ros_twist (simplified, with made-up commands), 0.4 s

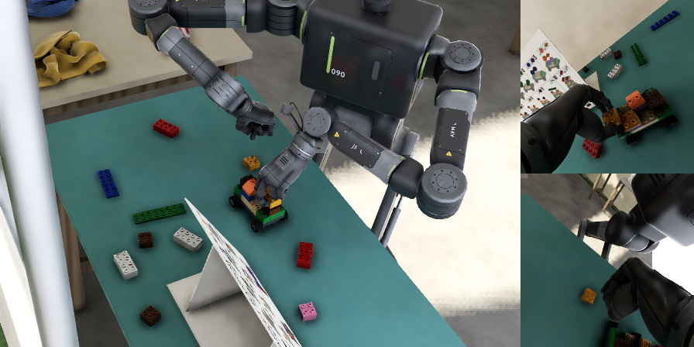R 201 -201 103, 0 0 -100, -85 53 0, 0, tips 21 44 80, 17 47 124, 6 43 74, -10 40 66, -22 38 60. L 367 -72 98, 0 0 -100, -88 48 0, 26, tips 15 -24 124, 24 -66 125, 6 -66 125, -10 -42 56, -22 -41 51. Base. Camera 1529 339 1341, -68 -26 -69, -43 90 8

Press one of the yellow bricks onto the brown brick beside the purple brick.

right_twist: {linear: {x: -0.001, y: 0.001, z: 0.001}, angular: {x: 0.00, y: 0.00, z: 0.00}}
right_gripper: {position: 0.000}
right_thumb: {thumb_x: 0.000, thumb_y: 0.000, thumb_z: 0.000}
right_index: {index_x: 0.000, index_y: 0.000, index_z: 0.000}
right_middle: {middle_x: 0.000, middle_y: 0.000, middle_z: 0.000}
right_ring: {ring_x: 0.000, ring_y: 0.000, ring_z: 0.000}
right_little: {little_x: 0.000, little_y: 0.000, little_z: 0.000}
left_twist: {linear: {x: -0.002, y: 0.003, z: -0.023}, angular: {x: 0.00, y: 0.00, z: 0.00}}
left_gripper: {position: 0.011}
left_thumb: {thumb_x: 0.000, thumb_y: 0.000, thumb_z: 0.000}
left_index: {index_x: 0.000, index_y: 0.000, index_z: 0.000}
left_middle: {middle_x: 0.000, middle_y: 0.000, middle_z: 0.000}
left_ring: {ring_x: 0.000, ring_y: 0.000, ring_z: 0.000}
left_little: {little_x: 0.000, little_y: 0.000, little_z: 0.000}
cmd_vel: {linear: {x: 0.000, y: 0.000}, angular: {z: 0.000}}
